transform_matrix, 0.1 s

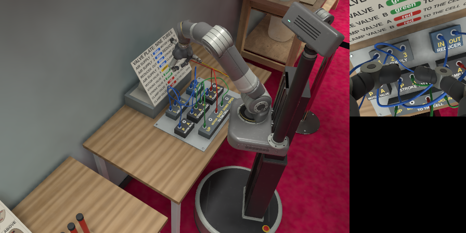R 479 -293 1130, 11 -11 -99, -67 -74 0, 17, tips 0 -21 158, 30 122 159, 0 19 160, -30 125 156. Base. Camera 231 1170 2344, 12 -66 -74, -98 -19 0
matrix: 0.732 -0.672 0.114 0.479 -0.663 -0.741 -0.110 -0.293 0.158 0.005 -0.987 1.130; gripper: 0.017; thumb: 0.000 -0.021 0.158; index: 0.030 0.122 0.159; middle: 0.000 0.019 0.160; ring: -0.030 0.125 0.156
base: 0.000 0.000 0.000

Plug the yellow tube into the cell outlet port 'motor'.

matrix: 0.731 -0.672 0.118 0.478 -0.663 -0.741 -0.109 -0.293 0.161 0.001 -0.987 1.130; index: 0.030 0.126 0.156
base: -0.045 0.002 -0.083
